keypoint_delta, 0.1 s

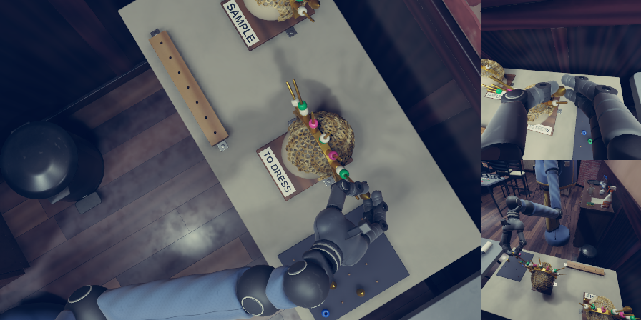R 233 1184 40, 51 63 58, 62 19 -76, 7, tips 0 -16 176, 15 10 175, -15 17 178. Base. Camera 1520, -1 100 9, 100 1 0

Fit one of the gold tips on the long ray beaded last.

R499502501505502495496499505t500508496i500500500m500488496 B500500500
